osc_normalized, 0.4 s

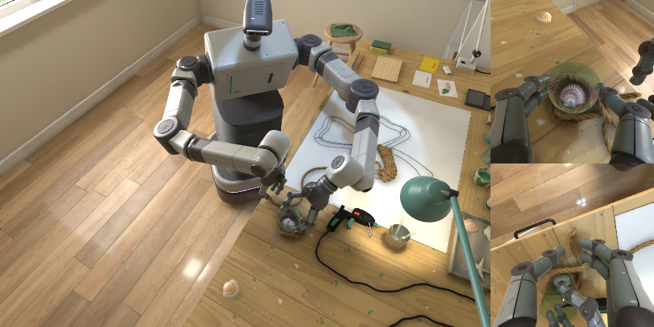R 704 -89 56, 0 0 -100, -47 88 0, 20, tips 0 -19 145, 12 18 146, -12 18 146. L 819 -63 62, 13 -72 -68, -99 -17 0, 66, tips 0 43 145, 12 -39 146, -12 -40 147. Camera 1262 -301 945, -62 14 -77, 26 96 -4

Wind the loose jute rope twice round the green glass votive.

[0.012, 0.008, -0.116, 0.001, 0.002, 0.047, 0.67, 0.000, 0.000, 0.000, 0.000, 0.000, 0.000, 0.000, 0.000, 0.000, 0.000, 0.000, 0.000, 0.000, 0.000, 0.000, 0.20, 0.000, 0.000, 0.000, 0.000, 0.000, 0.000, 0.000, 0.000, 0.000]
